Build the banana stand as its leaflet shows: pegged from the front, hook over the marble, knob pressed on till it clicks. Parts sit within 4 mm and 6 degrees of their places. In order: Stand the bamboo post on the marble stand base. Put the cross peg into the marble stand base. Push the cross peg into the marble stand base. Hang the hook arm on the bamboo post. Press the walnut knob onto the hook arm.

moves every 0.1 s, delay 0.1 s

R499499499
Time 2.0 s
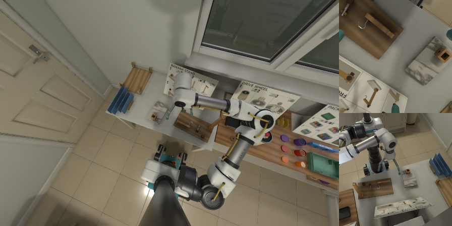C569 R516678325500600500406500533175t500404700i583548700m417548700e598621288

R499497499
R498491499e501504502
R498483499e499500501
R498475498501500499500e498495501
R498468498e497488498
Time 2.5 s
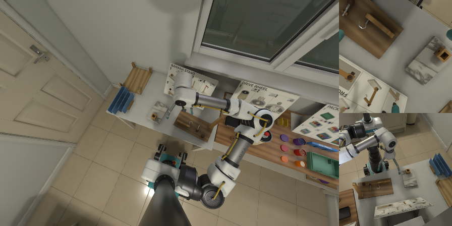C569 R516678328500600500406500533175t500404700i583548700m417548700e598623291

R498463498e496484498
R499464500500500500500e496481497
R498466500e497480497
R499468500e497480497
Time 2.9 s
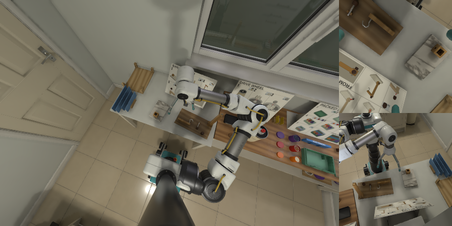C569 R520676337500600501406500533175t500404700i583548700m417548700e599628300

R498470499e498481497
R498470500e498480497
R499474500e498482498
R499474500e499483498
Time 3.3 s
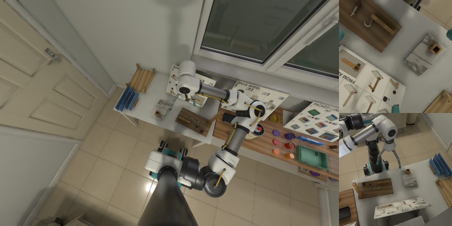C569 R521676342500600501406500533175t500404700i583548700m417548700e600630304

R499474500e499483499
R499473500e499483499
R499476500e499484500
R499482500e500490500
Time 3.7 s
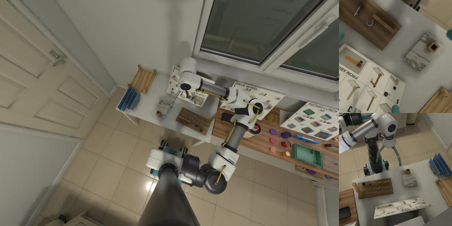C569 R523677347500600500406500533175t500404700i583548700m417548700e600633308

R498490499499500500500e498497502
R498496499
hold
hold
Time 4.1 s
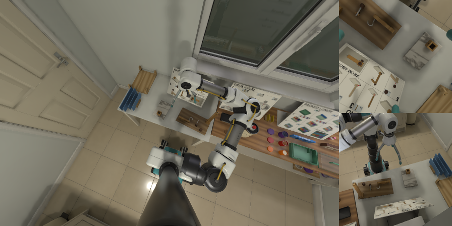C569 R523679348500600500406500533175t500404700i583548700m417548700e600637310

hold
hold
B498504498
B495511494
B491520489
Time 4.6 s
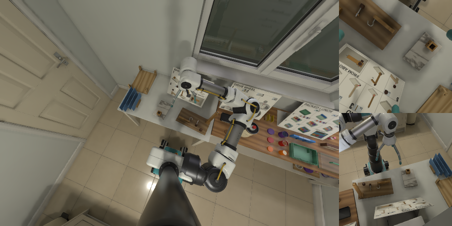C569 R523678348499600500406500533175t500404700i583548700m417548700e598637310

B487529485
B484537481
B481543477
B478549473
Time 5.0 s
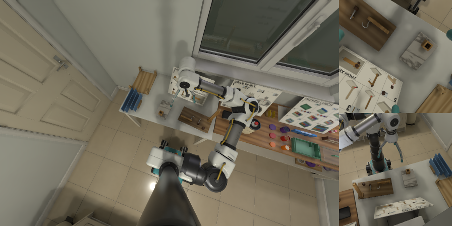C569 R521678349500600500406500533175t500404700i583548700m417548700e593636311

B476554471
B474558469
B473561467
B472564465
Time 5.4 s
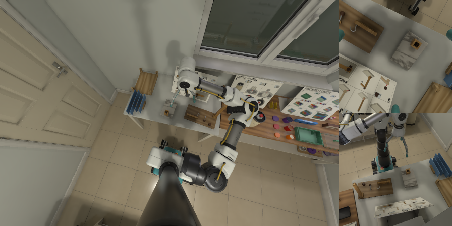C569 R522678349500600500406500533175t500404700i583548700m417548700e597637311

B472565465
B472565465
B472564465
B473562467
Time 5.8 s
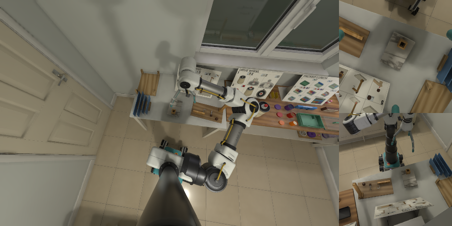C569 R522678349500600500406500533175t500404700i583548700m417548700e596637309

R500499499 B475558469
B477554471
B478549474
B481542477
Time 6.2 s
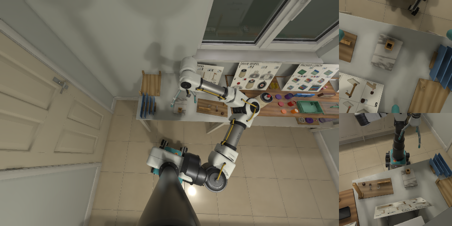C569 R524678348500600500406500533175t500404700i583548700m417548700e599637309

B484535481
B488527485
B491520489
B495511494
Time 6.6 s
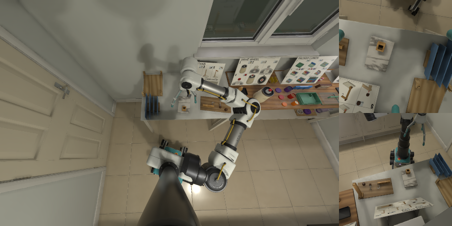C569 R525678348500600500406500533175t500404700i583548700m417548700e602637309

hold
hold
hold
hold
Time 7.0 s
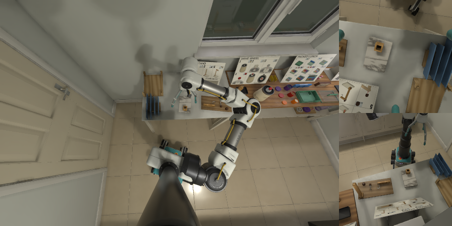C569 R525678348500600500406500533175t500404700i583548700m417548700e602637309

hold
hold
R498500500500503502500t500501500i499499500m501499500e505496496
R500500501501507505500t500507500i494497500m506497500e513497491
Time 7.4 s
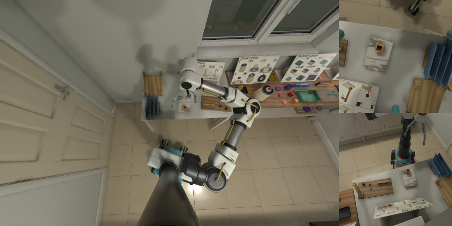C569 R524678348500600500406500533175t500404700i583548700m417548700e601637310

R504501501501512509500t500512500i490494500m510494500
R508503501502516512500t500511500i490495500m510495500
R511505503502519514500t500511500i491495500m509495500
R513507505502520514500t500511500i491495500m509495500
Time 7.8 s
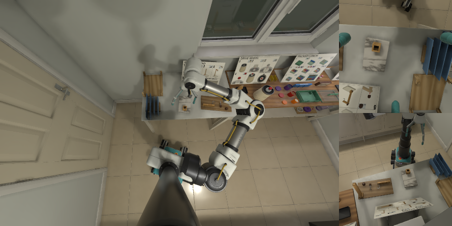C569 R525679349490599502412490546153t500417700i572542700m428542700e609639305

R516508506502520514500t500511500i491494500m509494500
R518511507502520514500t500511500i491494500m509494500
R521513508503521514500t500511500i491494500m509494500
R524514509503521514500t500511500i490495500m510495500
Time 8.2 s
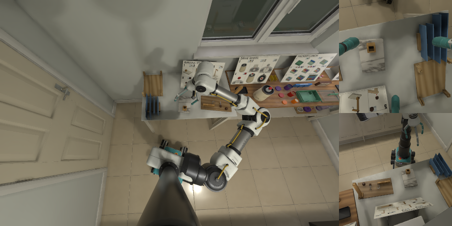C569 R529682352475597508427476564125t500432700i560534700m440534700e619646297

R527515510503521514500t500511500i490495500m510495500
R529517511503520514500t500511500i490495500m510495500
R531519512503520514500t500511500i490494500m510494500
R532520512504520514500t500512500i490494500m510494500
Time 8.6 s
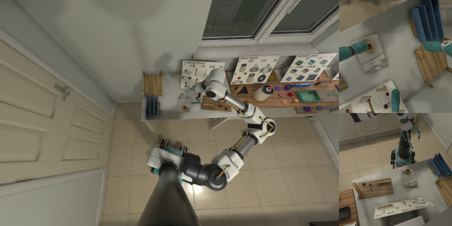C569 R539688357462590520452462579092t500449700i546527700m454527700e629656285

R534520512504521514500t500512500i490494500m510494500
R536521512504521513500t500504499i495497499m505497499
R538522512504521513500t500518496i477487495m523487495
R539524512504521513500t500502500i497498500m503498500
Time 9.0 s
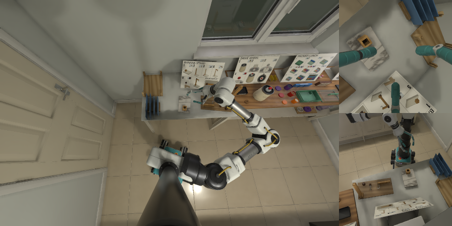C569 R549694362455583532475454585070t500459699i536521699m464521699e637664270

R541524512504521514500t500511499i487492498m513492498
R542525512504521514500t500492502i509505502m491505502
R544525511504521513500e512512451
R545526511504520513500
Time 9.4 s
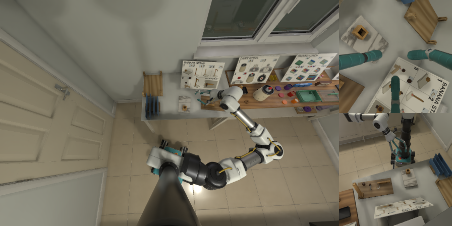C569 R562702367452574546503449586054t500465699i528516698m472516698e641671255

R546526510504520513500
R548527510504520514500
R549527510505521514500
R550527509505521514500
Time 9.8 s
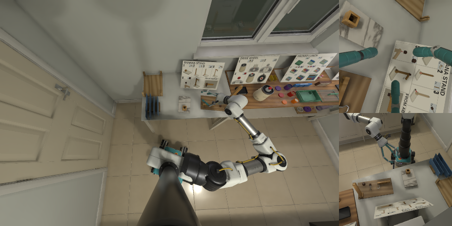C569 R578710372453565560531448580065t500461700i534519699m466519699e643674241

R550527507505521514500
R551527506505521514500
R552528505504521514500
R553527504504520514500
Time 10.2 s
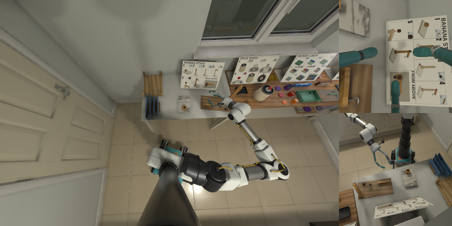C569 R595719376459554573556452567065t500461700i534519699m466519699e643676232

R554527503504520514500
R554527502505520514500
R555527500504520514500
R555525498504520514500
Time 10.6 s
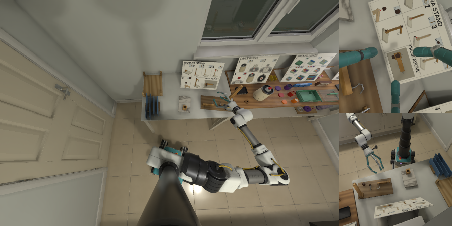C569 R614727378469545584577460550065t500461700i534519699m466519699e642679226

R555524496504521514500
R554524495504521514500
R554523493504521515500
R555522491504520515500
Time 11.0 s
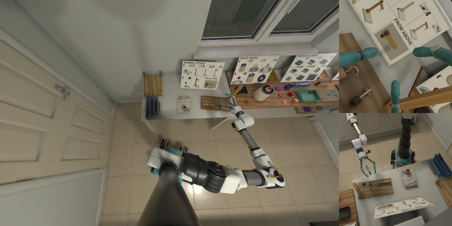C569 R633735378482538591592473529065t500461700i534519699m466519699e639687222

R555521490503520515500
R553520490503520514500
R546518494503520513500
R539517499502519512500
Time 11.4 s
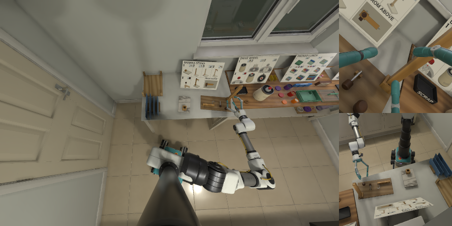C569 R652742375496532595599489508065t500461700i534519699m466519699e633699219

R527514506502515509500
R516510510501511506500
R506506509
hold
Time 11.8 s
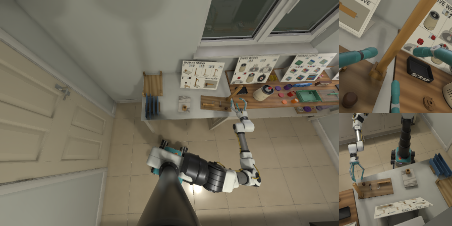C569 R663747377509531595600499491065t500461700i534519699m466519699e626712222

R499499502
hold
hold
hold
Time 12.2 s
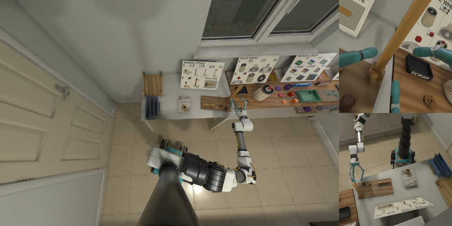C569 R663747378510531595600500490065t500461700i534519699m466519699e625713223

hold
hold
R497496499
hold
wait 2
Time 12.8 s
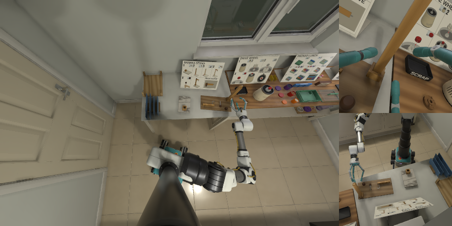C569 R663747378510531595600499490065t500461700i534519699m466519699e625713223

R498498499
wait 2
R499501508t500503500i497499500m503499500
R499505518i497498500m503498500
R500510531500500501500t500510498i488493498m512493498
R501513540t500504500i497498500m503498500
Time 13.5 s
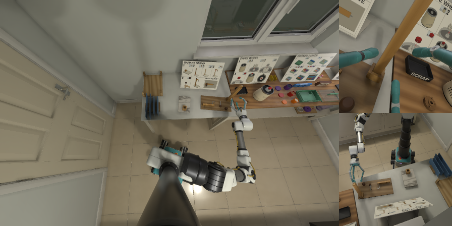C569 R663748381510531595600499490059t500463699i531518699m469518699e625714228

R501513542t500504500i496498500m504498500
R501511539t500499501i503502501m497502501
R500508530
R499504520
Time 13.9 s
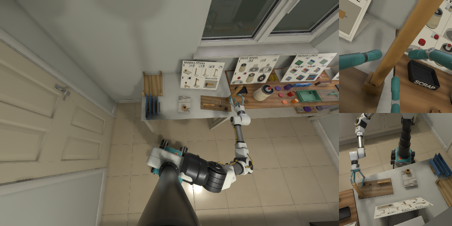C569 R664753394509531595600501490050t500468699i527516699m473516699e624713242

R498501511
hold
hold
Rt500503500i498499500m502499500
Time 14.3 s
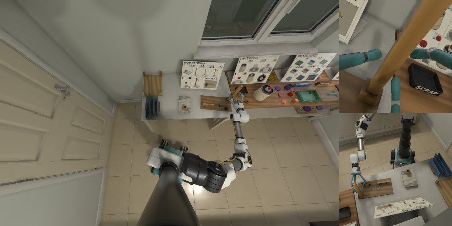C569 R664754398509531595600500490052t500468699i528516699m472516699e624713246

Rt500505500i496498500m504498500
Rt500505500
Rt500505500i496498500m504498500
Rt500505500i497498500m503498500
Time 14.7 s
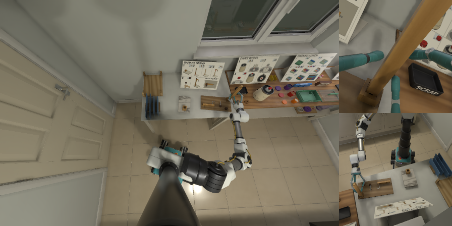C569 R664754399509531595600500490043t500473699i524514699m476514699e624713246

Rt500505500i497498500m503498500
Rt500505500i497498500m503498500
Rt500501500i497498500m503498500
Rt500499500i497498500m499500500
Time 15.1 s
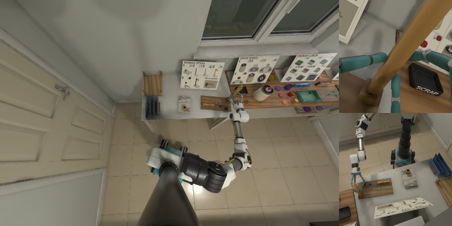C569 R664754399509531595600500490034t500477700i520512699m480512699e624713246

Ri496497500
Rt500501499i501500500m500499500
Rt500510497i492494497m511494497
Rt500519494i482489493m522488493
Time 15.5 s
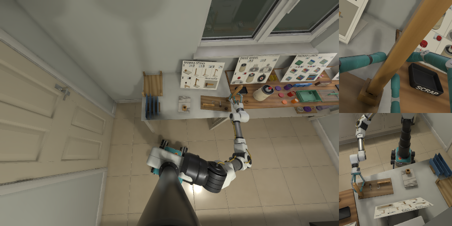C569 R664754399509531595600500490032t500478699i518511699m481512699e624713246

R498498499t500523492i474484489m526484490
Rt500523492i481484491m516485493
Rt500526492i491483495m507484496
Rt500523493i495482496m505483496
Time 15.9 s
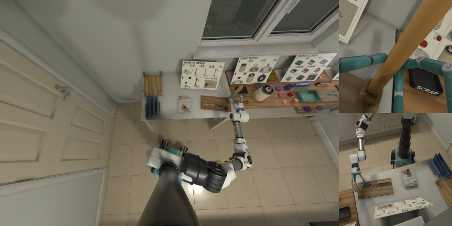C569 R664754399509531595600500490016t500479699i505510695m494510696e624713246

Ri496481496m504481496
hold
Rt500525492i497481495m503481495
Ri497481495m502481495
Ri498480496m501481496
hold
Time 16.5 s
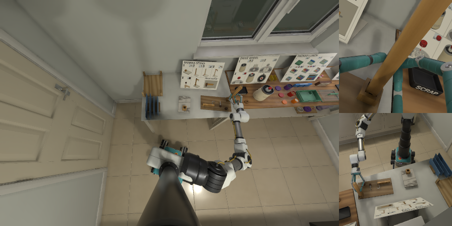C569 R664754399509531595599500490016t500477699i506508696m494508696e624713246

R496499499t500526491i500480496m499481496
Ri501480496m498481496
hold
Rt500526492i486488492m514488493
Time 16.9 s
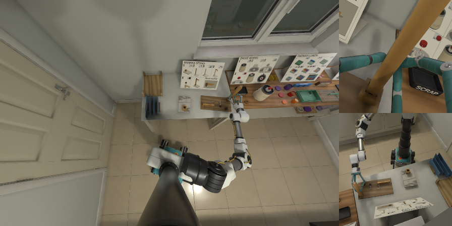C569 R664754399509531595600500490016t500477699i506507696m494508696e624713246

hold
hold
R497490499
R497480499
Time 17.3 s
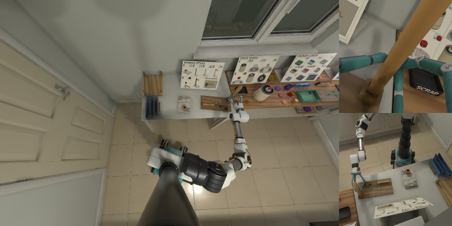C569 R664754399509531595600500490016t500478699i505510696m495510696e624713246

R497467499e507493494
R497459499
R498453499501500500500
R498452500
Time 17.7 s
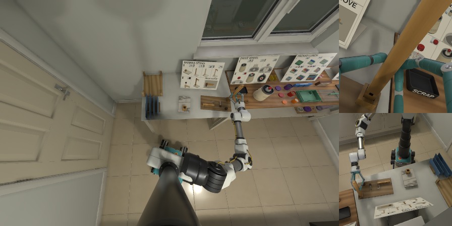C569 R664745398509531594599500490016t500479699i504510696m495510696e625712243

R498459500
R497470499
R498482499
hold
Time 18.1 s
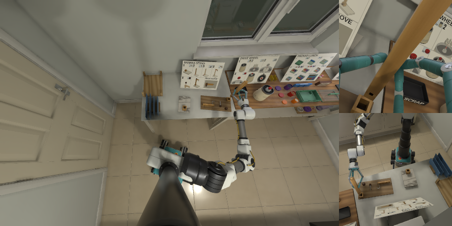C569 R664733398509531595599501490016t500479699i504510696m495510696e627709242

hold
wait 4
R499498499
hold
hold
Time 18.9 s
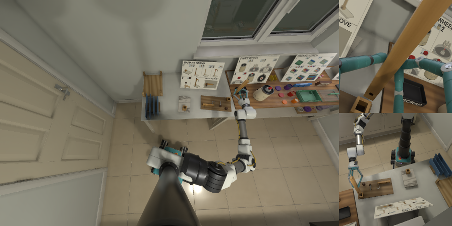C569 R664732398509531595599501490016t500479699i504510696m495510696e627709242

hold
R495489500499497497500
R490481500498493495500
R478474500497488492500
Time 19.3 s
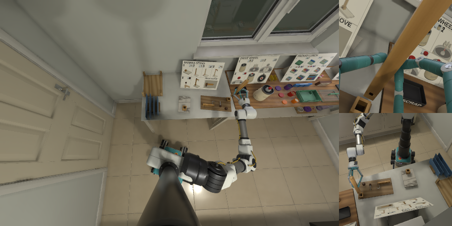C569 R663729399507531595600498493016t500479699i504510696m495510696e629707242

R464475500496483492500
R450481499495479493500
R440487497495477496500
R433492495496476499500
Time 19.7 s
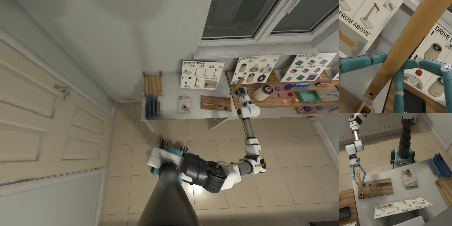C569 R649724399491536593599490513016t500479699i504510696m495510696e636695241

R430495494497476501500
R429496493498477502500
R429497492499478503500e499500507
R429498490499478504500
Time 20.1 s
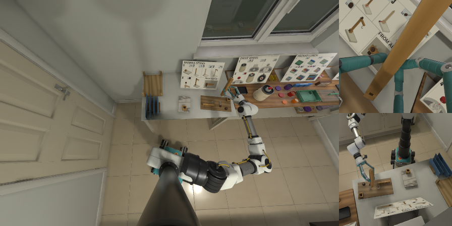C569 R625723396467538587592492538016t500479699i504510696m495510696e637691242

R429499489499478505500
R430499488499478506500
R430499487500478506500
R431499486500479506500
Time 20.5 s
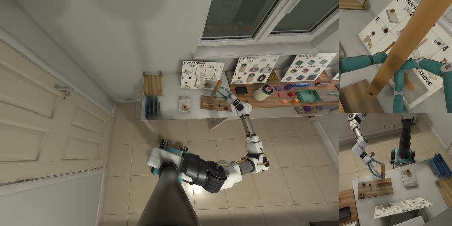C569 R601723392445536576581498559016t500479699i504510696m495510696e635695245

R431499485500478506500
R432499484500478506500
R433500483501477506500e486516522
R433500483501477505500e485515524
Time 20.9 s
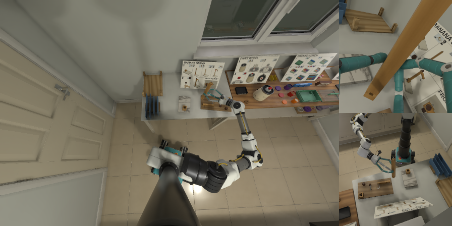C569 R577723386426531560564503577016t500479699i504510696m495510696e631700250

R434500482501476505500e484514528
R436501482501475503500e482513531
R440504482501475502500e480511534
R446506484501475500500
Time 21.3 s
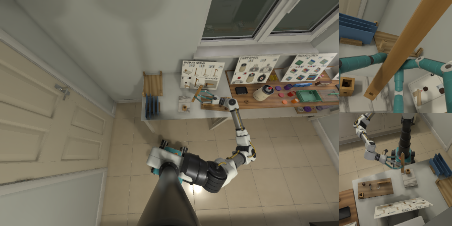C569 R556724379411527538540504591016t500479699i504510696m495510696e626704260

R452509486501475498500
R461514488500475495500
R470519491500477493500
R481524495500482493500
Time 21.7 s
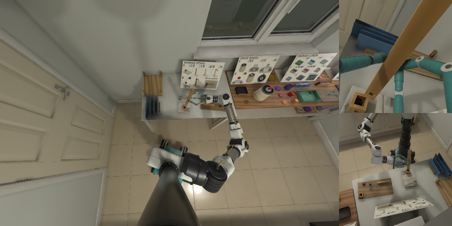C569 R542729373405530512514502599016t500479699i504510696m495510696e618705272

R489528497499488494500
R495524498
R497517498
R499508499500499499500
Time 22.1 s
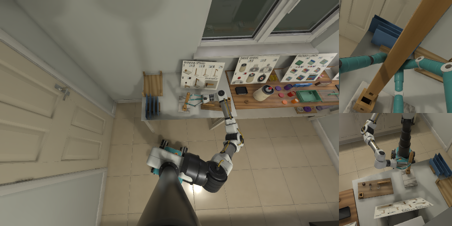C569 R540737372406535502503503600016t500479699i504510696m495510696e614706278

hold
hold
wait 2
R499503500501501500500
R500506500
